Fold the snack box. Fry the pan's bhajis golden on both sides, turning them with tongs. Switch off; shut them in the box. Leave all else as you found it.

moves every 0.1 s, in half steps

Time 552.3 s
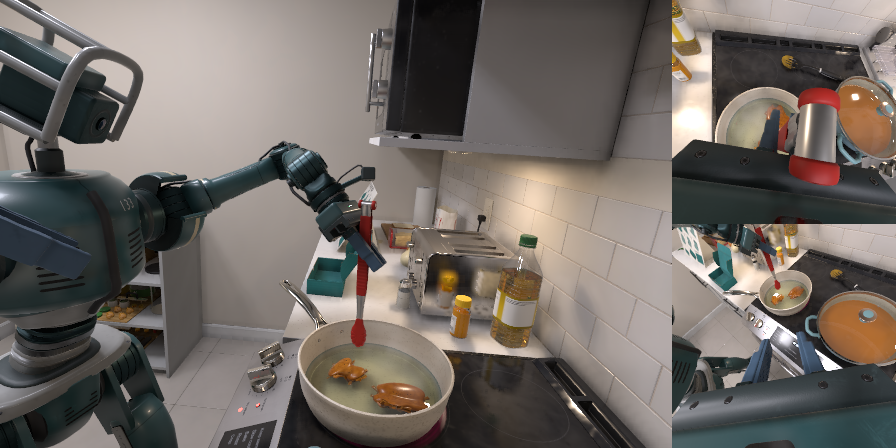C514 R450529313555561557572500431036e355528265 L523555389563570467461491408013e469518481

hold
hold
hold
hold
hold
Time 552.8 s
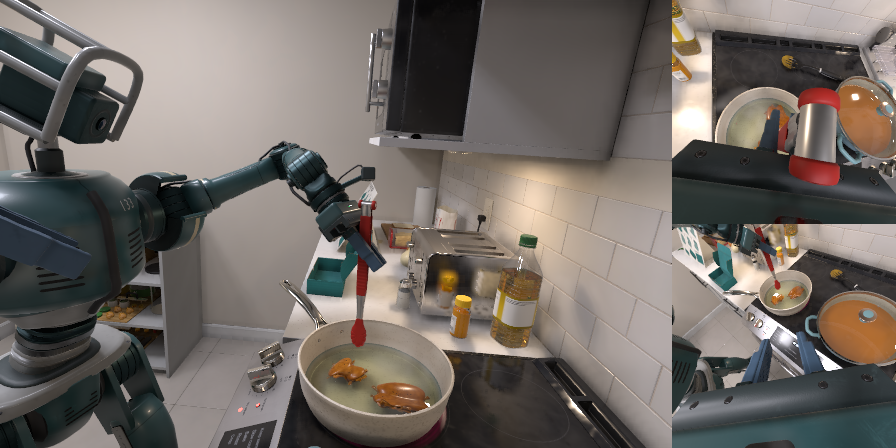C514 R450529313555561557572500431036e355528265 L523555389563570467461491408013e469518481

hold
hold
hold
hold
hold
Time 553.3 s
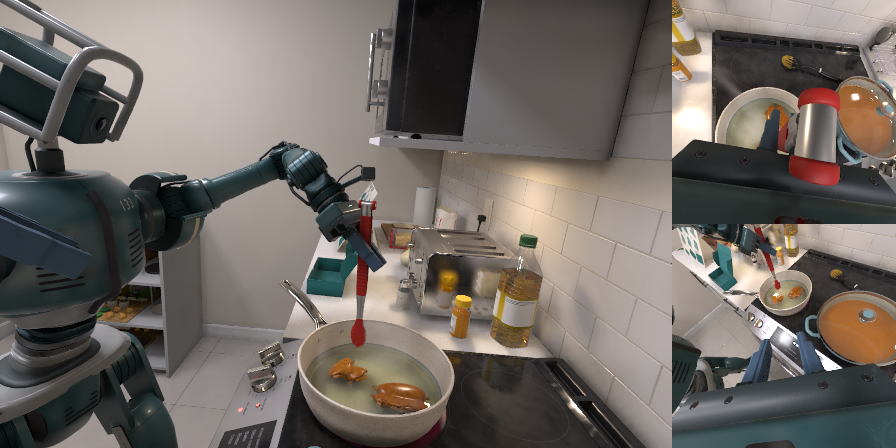C514 R450529313555561557572500431036e355528265 L523555389563570467461491408013e469518481

hold
hold
hold
hold
hold
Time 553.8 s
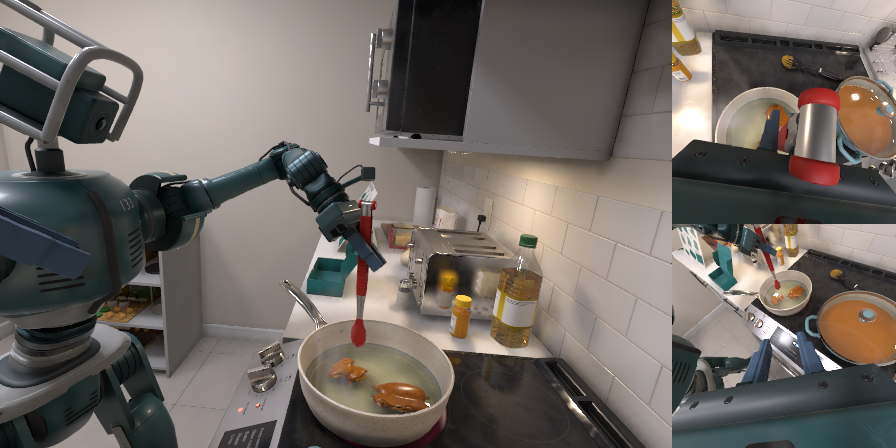C514 R450529313555561557572500431036e355528265 L523555389563570467461491408013e469518481

hold
hold
hold
hold
hold
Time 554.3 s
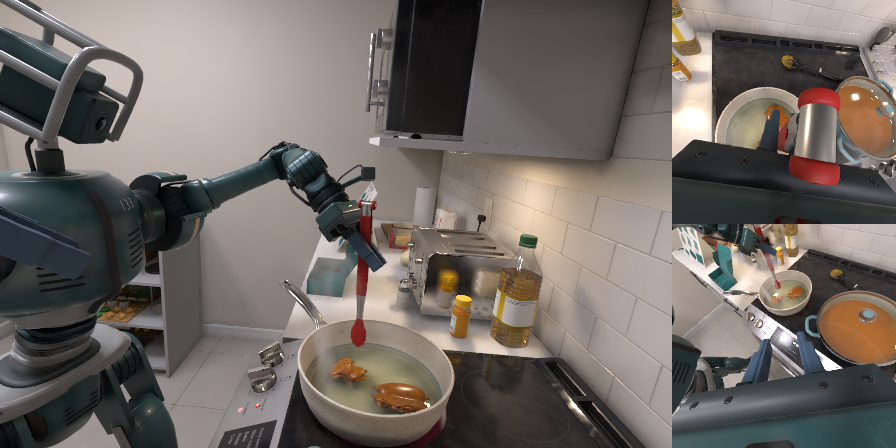C514 R450529313555561557572500431036e355528265 L523555389563570467461491408013e469518481

hold
hold
hold
hold
hold
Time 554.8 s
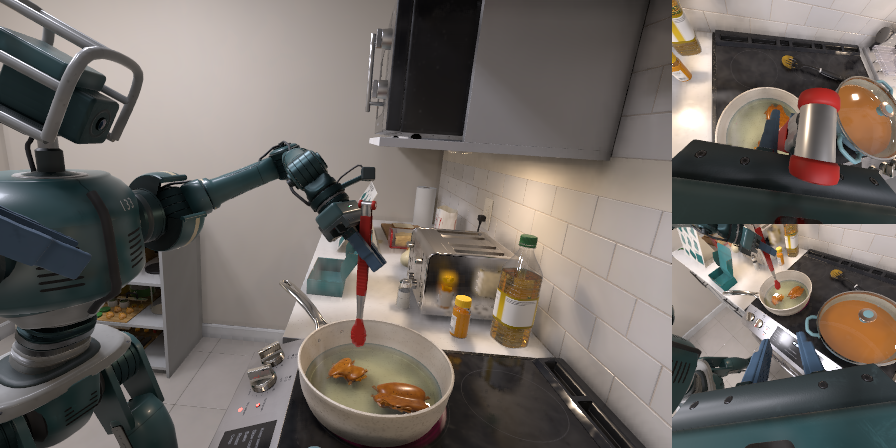C514 R450529313555561557572500431036e355528265 L523555389563570467461491408013e469518481

hold
hold
hold
hold
hold
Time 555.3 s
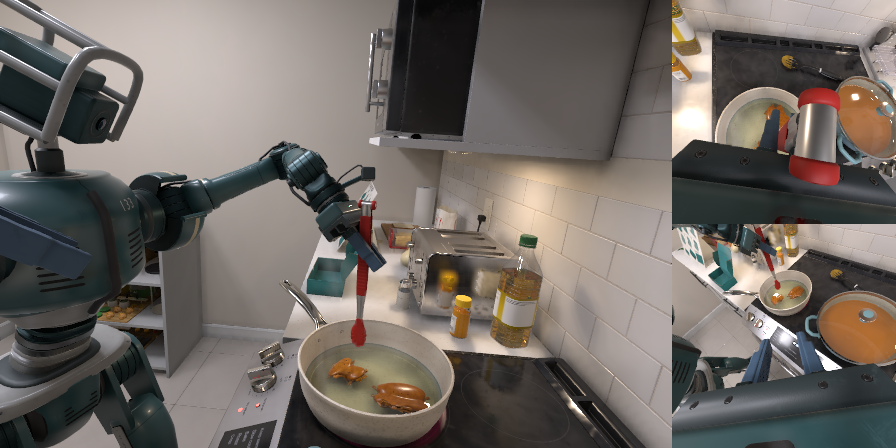C514 R450529313555561557572500431036e355528265 L523555389563570467461491408013e469518481

hold
hold
hold
hold
hold
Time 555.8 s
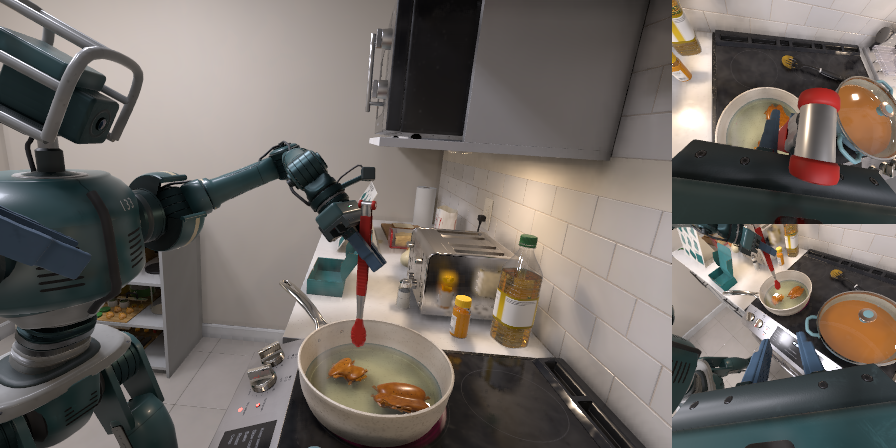C514 R450529313555561557572500431036e355528265 L523555389563570467461491408013e469518481

hold
hold
hold
hold
hold
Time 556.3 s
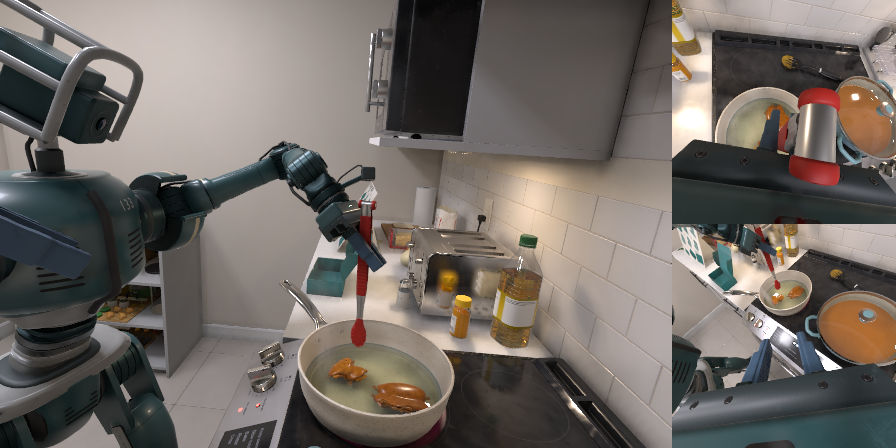C514 R450529313555561557572500431036e355528265 L523555389563570467461491408013e469518481

hold
hold
hold
hold
hold
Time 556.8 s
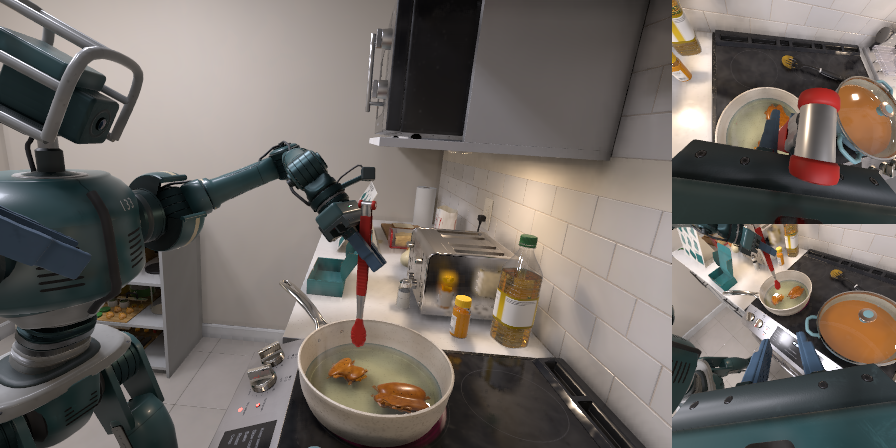C514 R450529313555561557572500431036e355528265 L523555389563570467461491408013e469518481

hold
hold
hold
hold
hold
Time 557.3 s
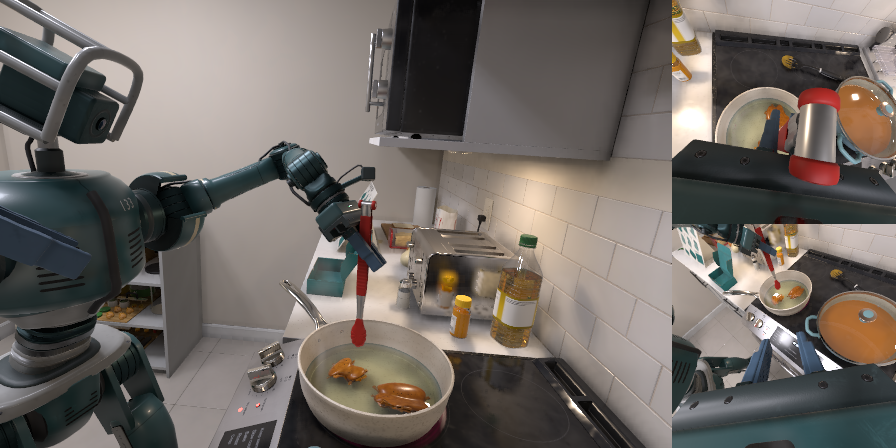C514 R450529313555561557572500431036e355528265 L523555389563570467461491408013e469518481

hold
hold
hold
hold
hold
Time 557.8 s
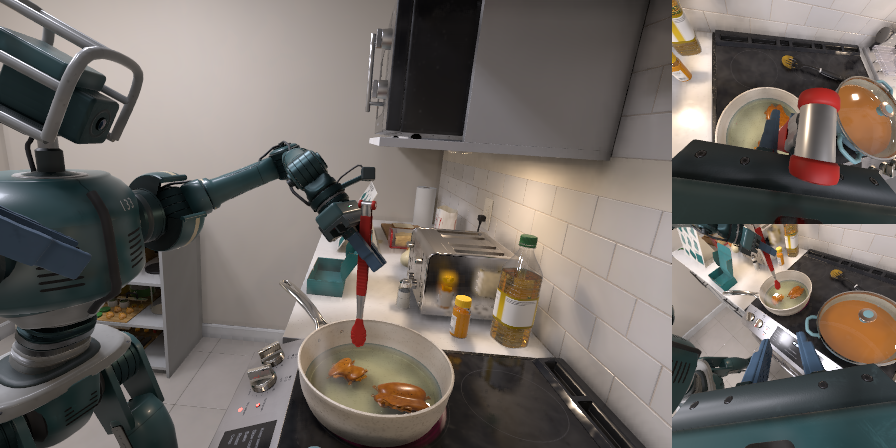C514 R450529313555561557572500431036e355528265 L523555389563570467461491408013e469518481

hold
hold
hold
hold
hold
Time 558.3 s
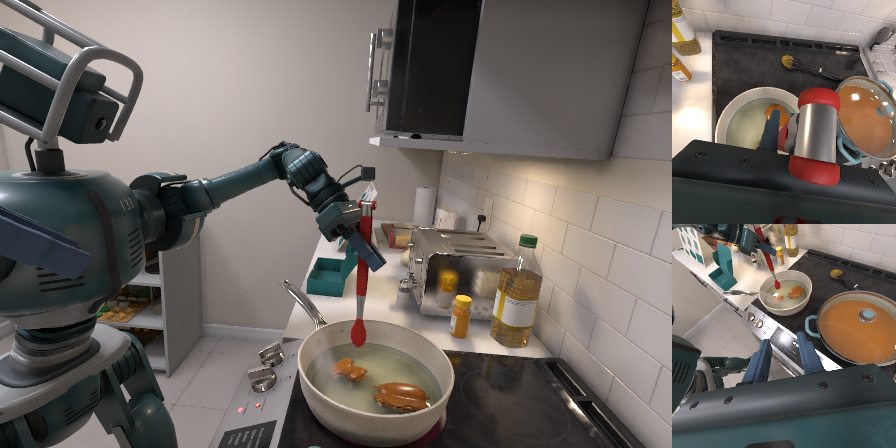C514 R450529313555561557572500431036e355528265 L523555389563570467461491408013e469518481

hold
hold
hold
hold
hold
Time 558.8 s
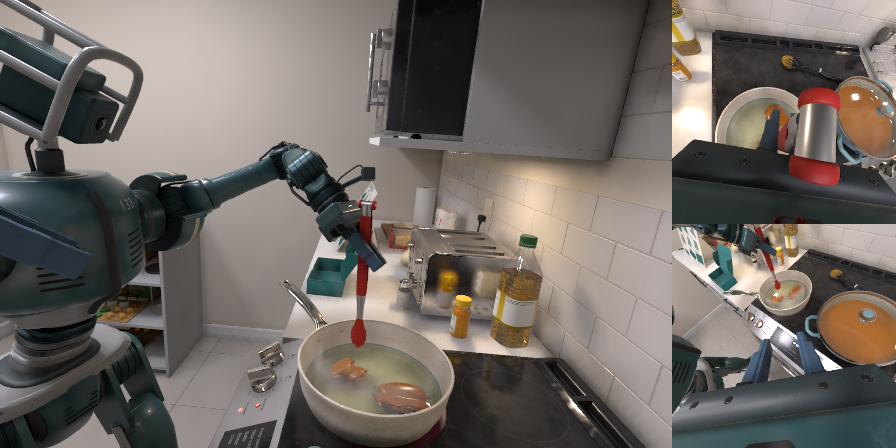C514 R450529313555561557572500431036e355528265 L523555389563570467461491408013e469518481

hold
hold
hold
hold
hold
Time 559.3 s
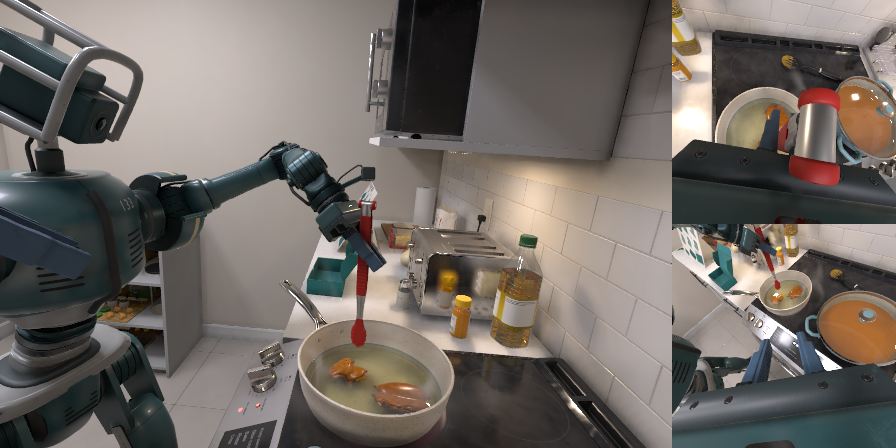C514 R450529313555561557572500431036e355528265 L523555389563570467461491408013e469518481

hold
hold
hold
hold
hold
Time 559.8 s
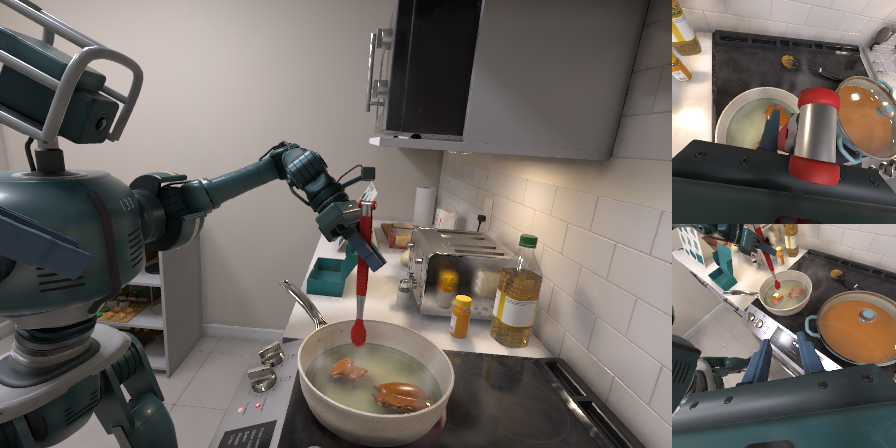C514 R450529313555561557572500431036e355528265 L523555389563570467461491408013e469518481

hold
hold
hold
hold
hold
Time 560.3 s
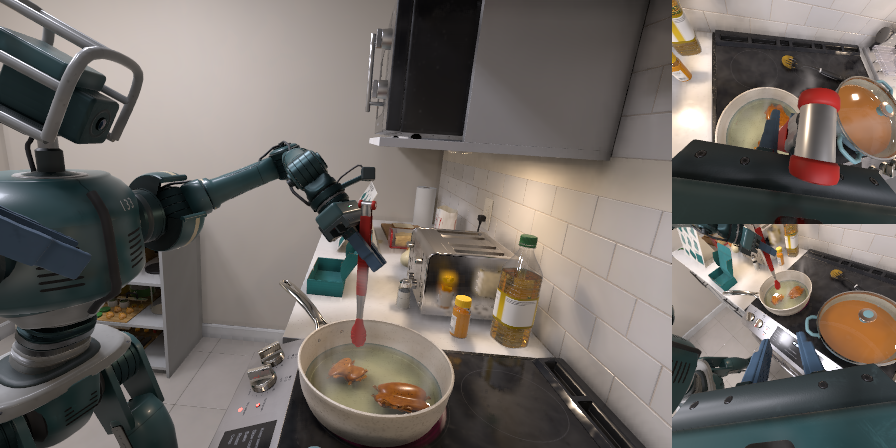C514 R450529313555561557572500431036e355528265 L523555389563570467461491408013e469518481

hold
hold
hold
hold
hold
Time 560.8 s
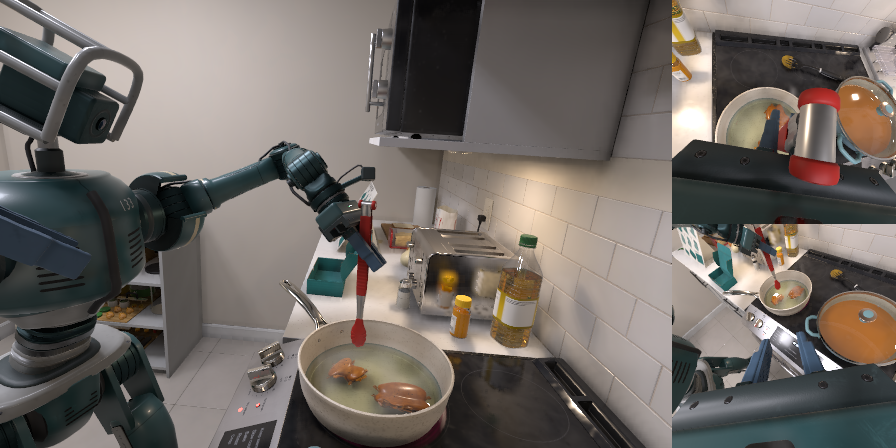C514 R450529313555561557572500431036e355528265 L523555389563570467461491408013e469518481

hold
hold
hold
hold
hold
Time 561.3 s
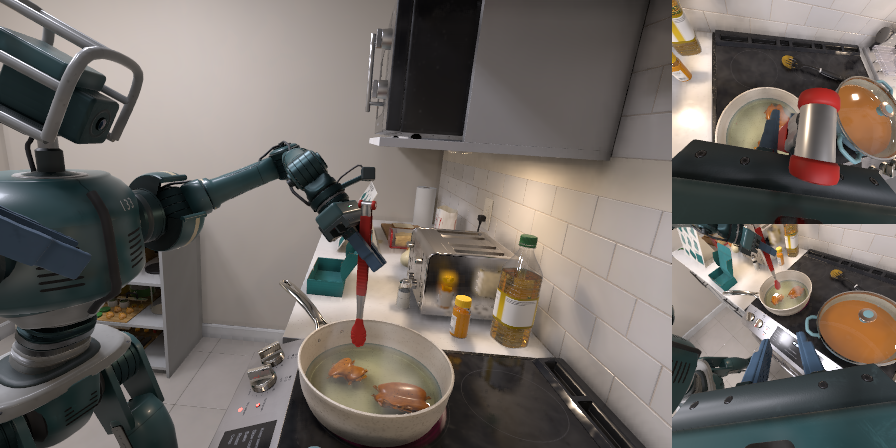C514 R450529313555561557572500431036e355528265 L523555389563570467461491408013e469518481

hold
hold
hold
hold
hold
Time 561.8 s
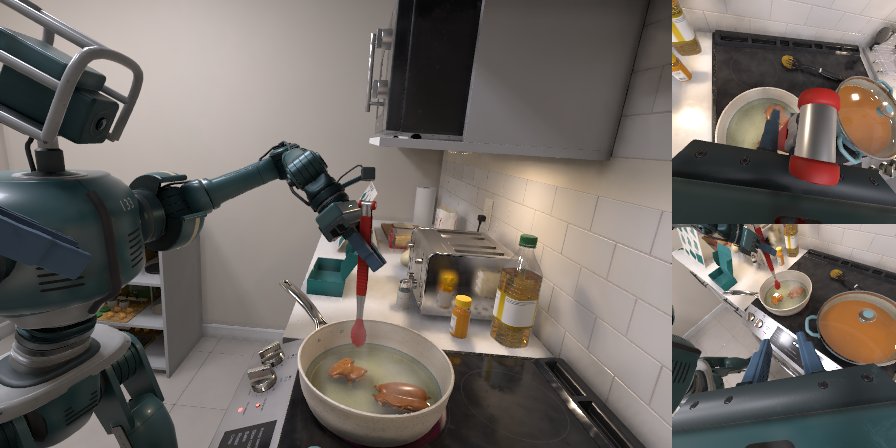C514 R450529313555561557572500431036e355528265 L523555389563570467461491408013e469518481

hold
hold
hold
hold
hold
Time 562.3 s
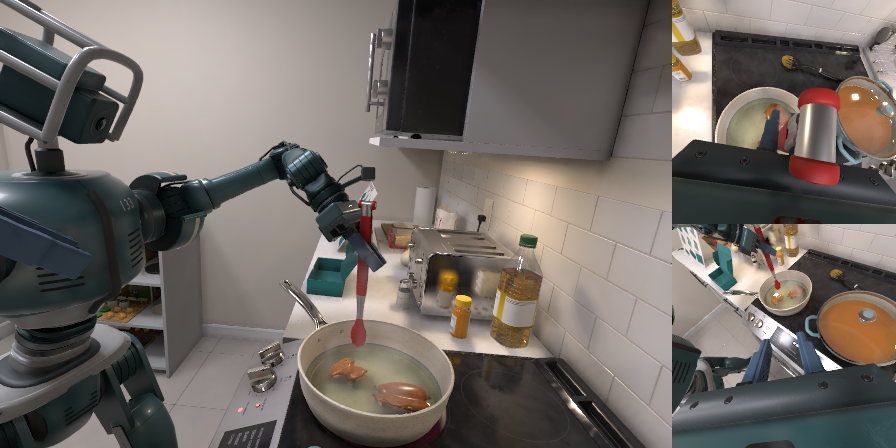C514 R450529313555561557572500431036e355528265 L523555389563570467461491408013e469518481

hold
hold
hold
hold
hold
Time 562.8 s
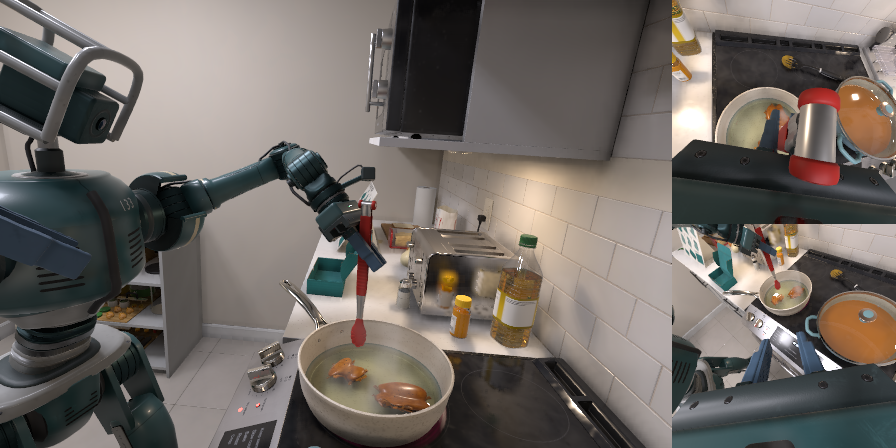C514 R450529313555561557572500431036e355528265 L523555389563570467461491408013e469518481

hold
hold
hold
hold
hold
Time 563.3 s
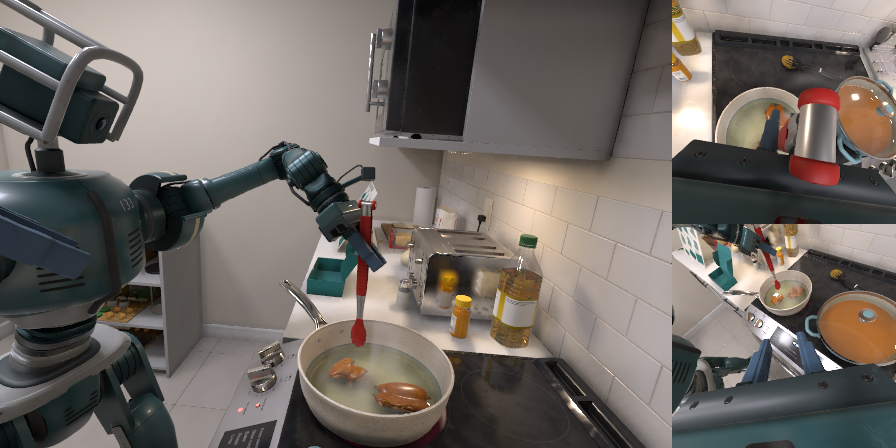C514 R450529313555561557572500431036e355528265 L523555389563570467461491408013e469518481

hold
hold
hold
hold
hold
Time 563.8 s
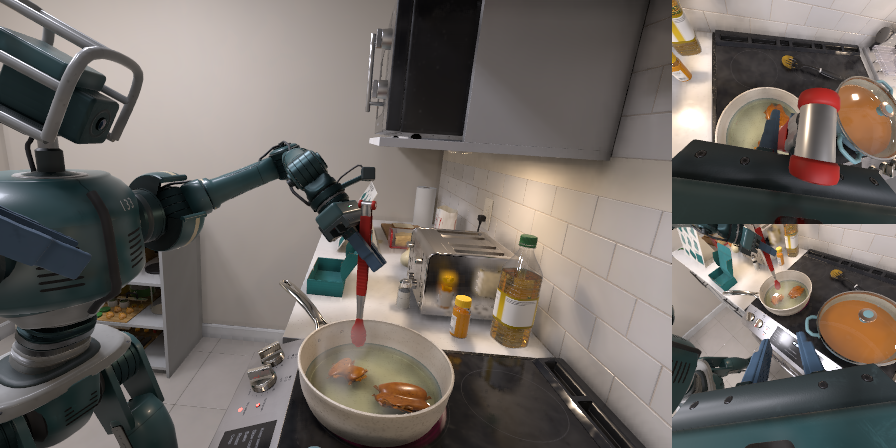C514 R450529313555561557572500431036e355528265 L523555389563570467461491408013e469518481

hold
hold
hold
hold
hold
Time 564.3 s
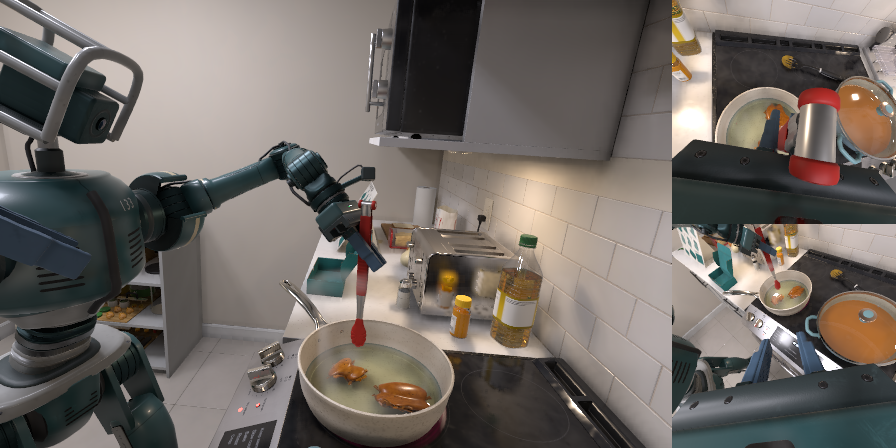C514 R450529313555561557572500431036e355528265 L523555389563570467461491408013e469518481

hold
hold
hold
hold
hold
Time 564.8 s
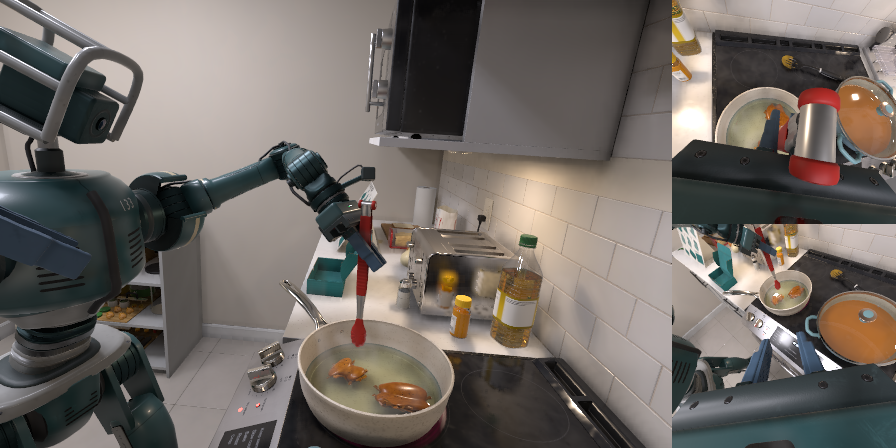C514 R450529313555561557572500431036e355528265 L523555389563570467461491408013e469518481

hold
hold
hold
hold
hold
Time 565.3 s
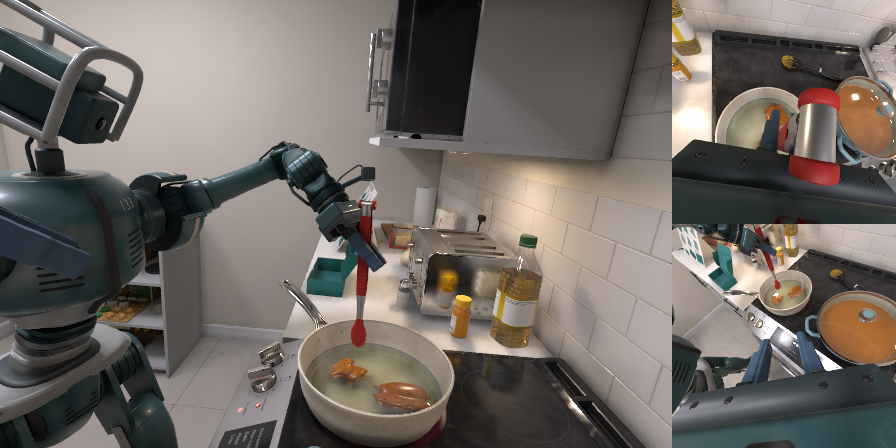C514 R450529313555561557572500431036e355528265 L523555389563570467461491408013e469518481

hold
hold
hold
hold
hold
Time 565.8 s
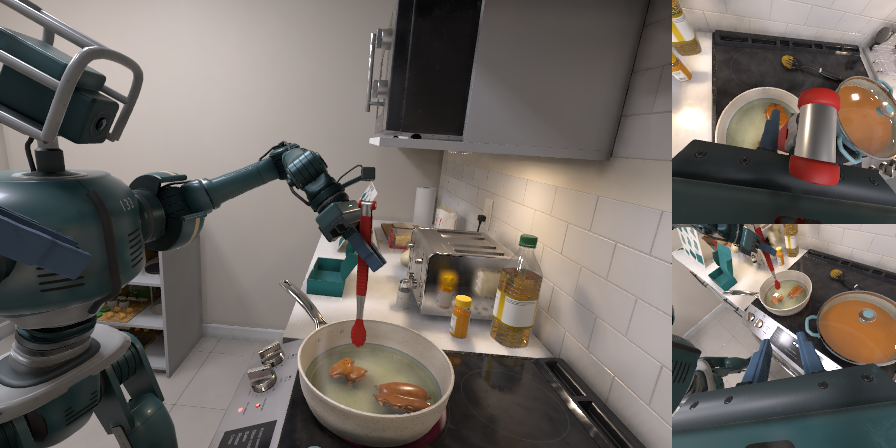C514 R450529313555561557572500431036e355528265 L523555389563570467461491408013e469518481

hold
hold
hold
hold
hold
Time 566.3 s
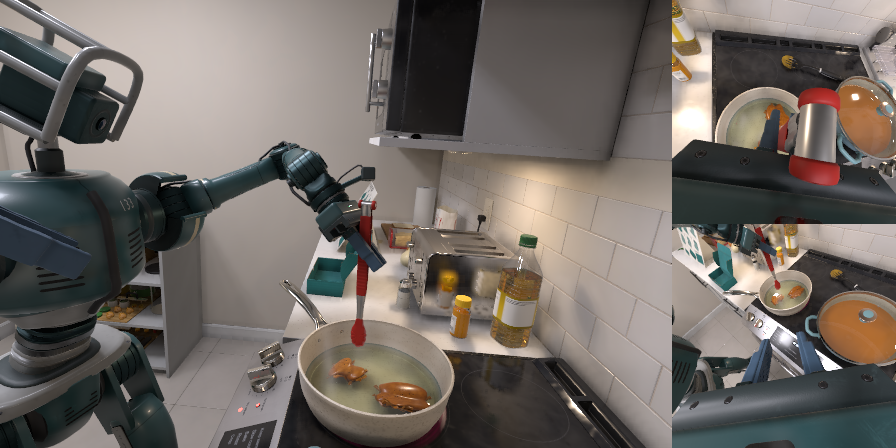C514 R450529313555561557572500431036e355528265 L523555389563570467461491408013e469518481

hold
hold
hold
hold
hold
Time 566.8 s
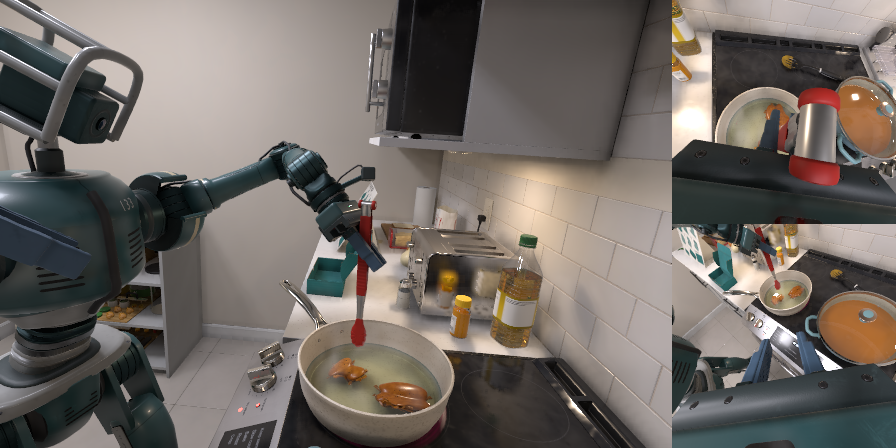C514 R450529313555561557572500431036e355528265 L523555389563570467461491408013e469518481

hold
hold
hold
hold
hold
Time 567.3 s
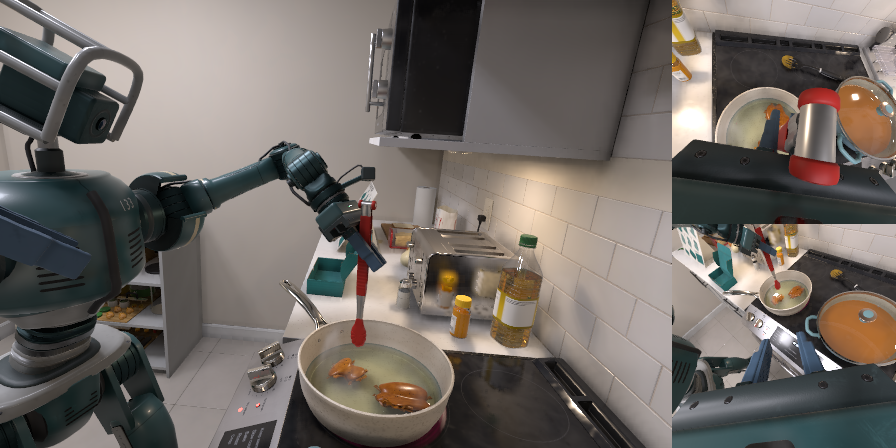C514 R450529313555561557572500431036e355528265 L523555389563570467461491408013e469518481

hold
hold
hold
hold
hold
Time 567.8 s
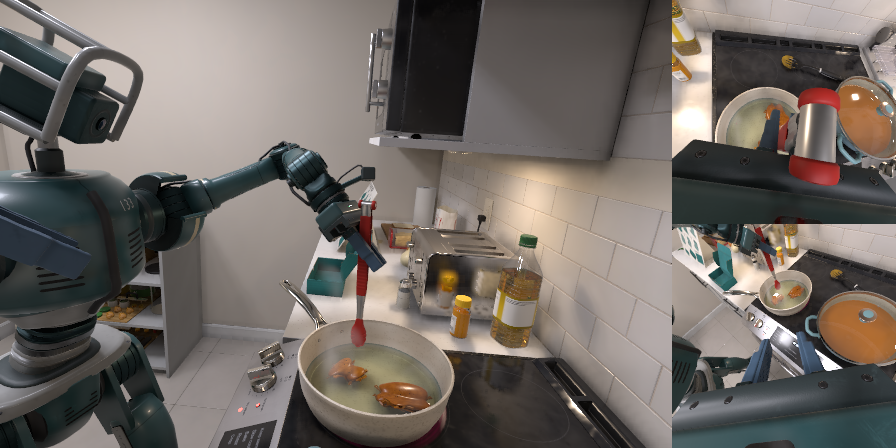C514 R450529313555561557572500431036e355528265 L523555389563570467461491408013e469518481

hold
hold
hold
hold
hold
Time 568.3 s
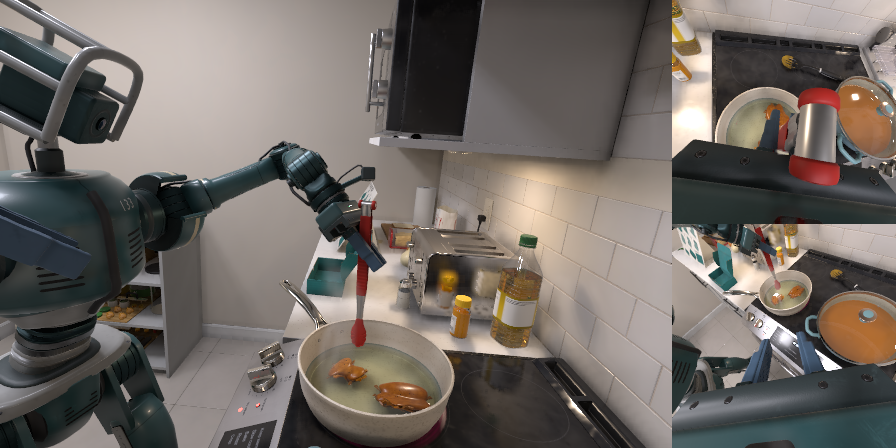C514 R450529313555561557572500431036e355528265 L523555389563570467461491408013e469518481

hold
hold
hold
hold
hold
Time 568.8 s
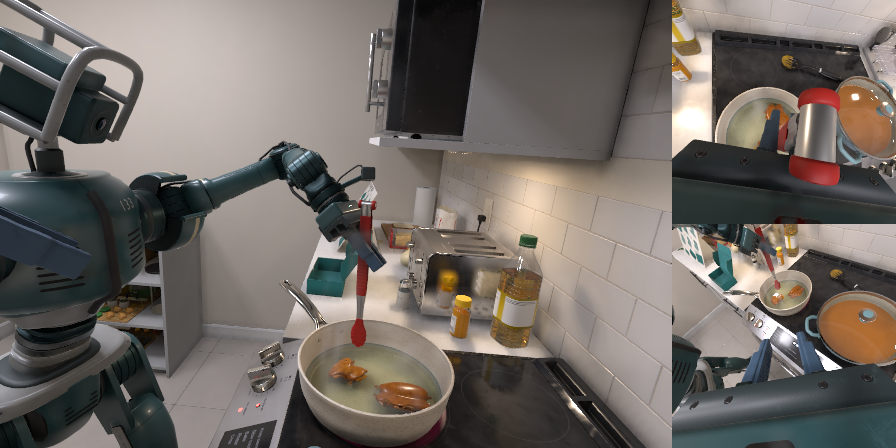C514 R450529313555561557572500431036e355528265 L523555389563570467461491408013e469518481

hold
hold
hold
hold
hold
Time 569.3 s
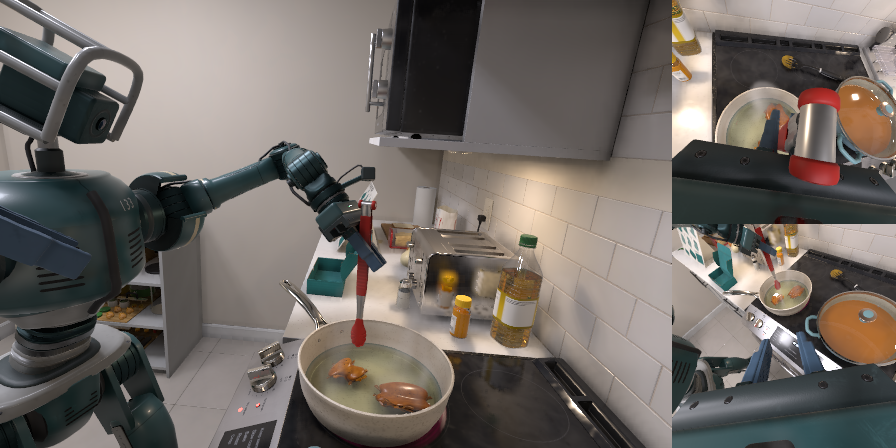C514 R450529313555561557572500431036e355528265 L523555389563570467461491408013e469518481

hold
hold
hold
hold
hold
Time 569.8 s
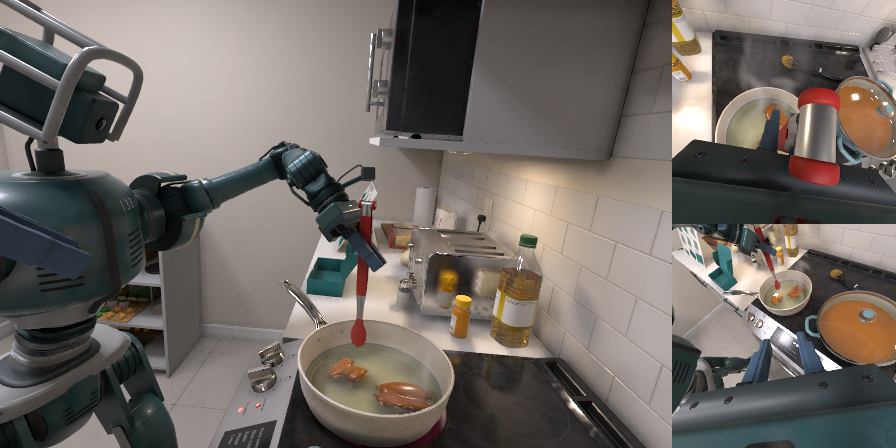C514 R450529313555561557572500431036e355528265 L523555389563570467461491408013e469518481

hold
hold
hold
hold
hold
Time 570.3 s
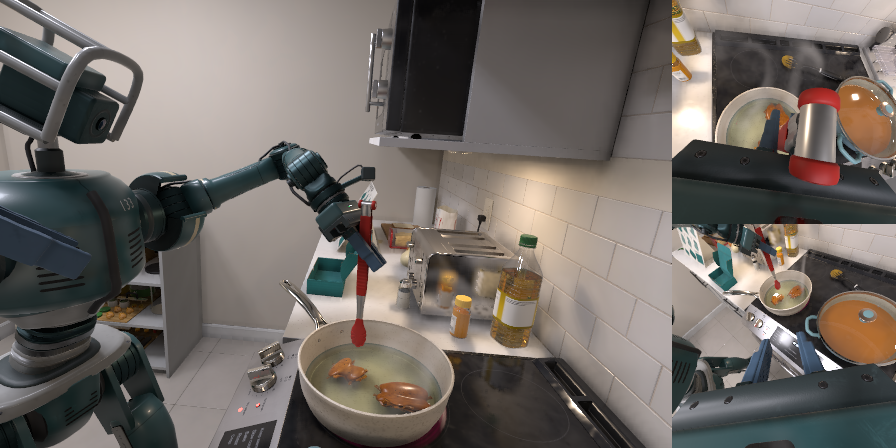C514 R450529313555561557572500431036e355528265 L523555389563570467461491408013e469518481

hold
hold
hold
hold
hold
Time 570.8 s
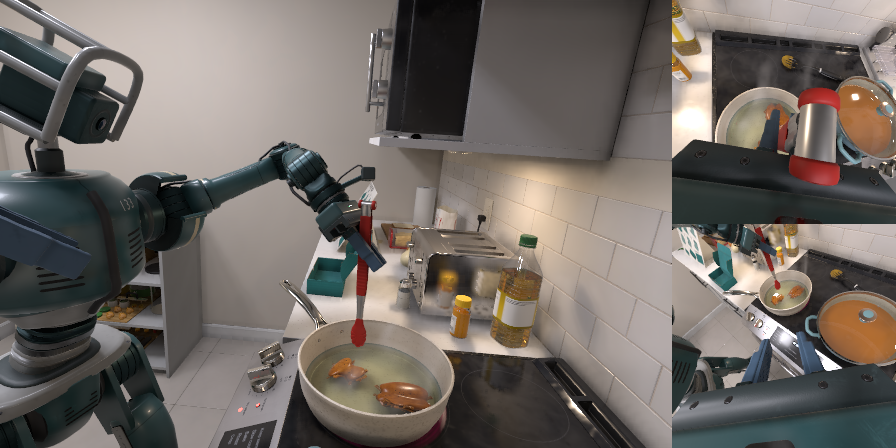C514 R450529313555561557572500431036e355528265 L523555389563570467461491408013e469518481

hold
hold
hold
hold
hold
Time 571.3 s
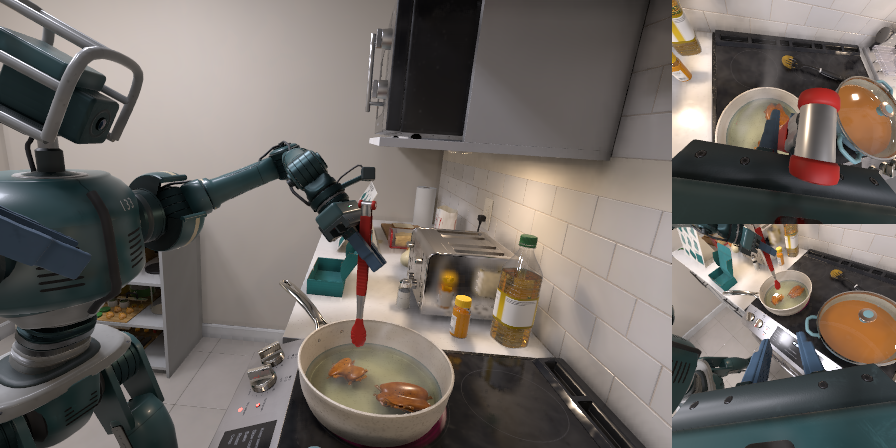C514 R450529313555561557572500431036e355528265 L523555389563570467461491408013e469518481

hold
hold
hold
hold
hold
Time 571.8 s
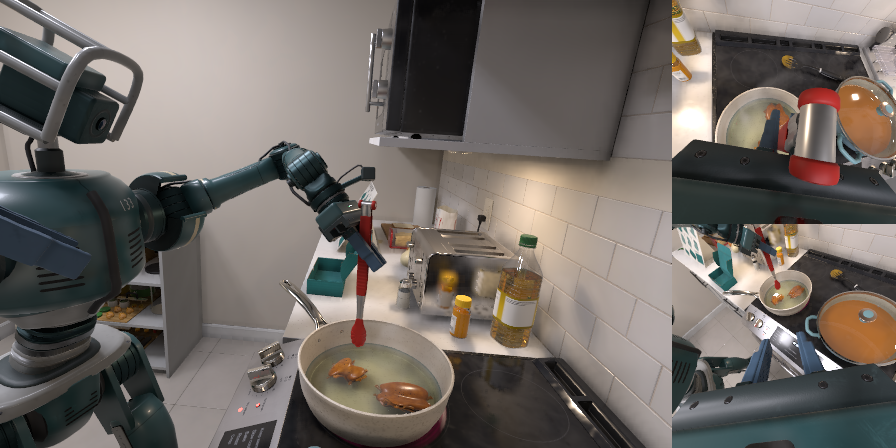C514 R450529313555561557572500431036e355528265 L523555389563570467461491408013e469518481

hold
hold
hold
hold
hold
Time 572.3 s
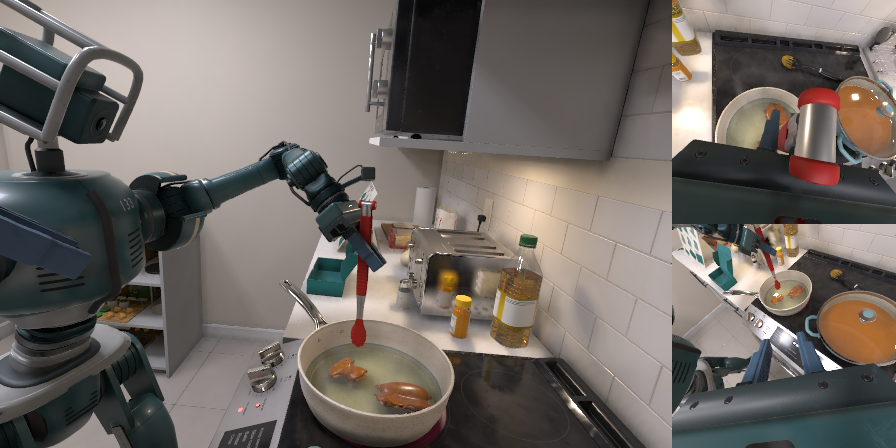C514 R450529313555561557572500431036e355528265 L523556389563570467461491408013e469518481

hold
hold
hold
hold
hold
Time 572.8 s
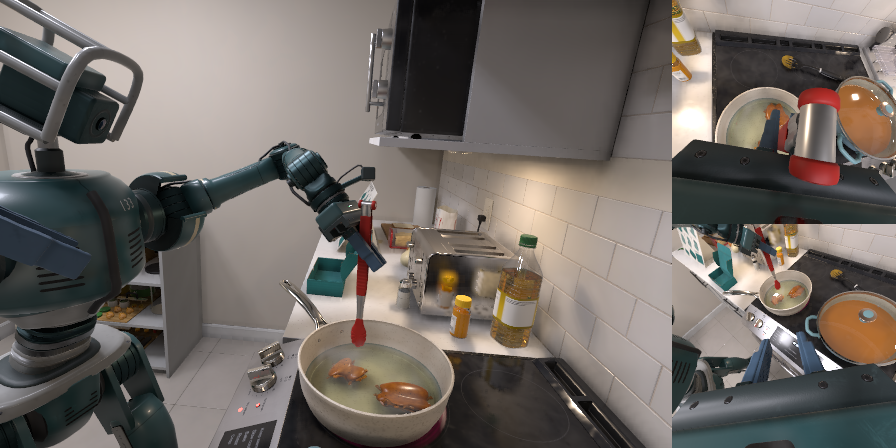C514 R450529313555561557572500431036e355528265 L523555389563570467461491408013e469518481

hold
hold
hold
hold
hold
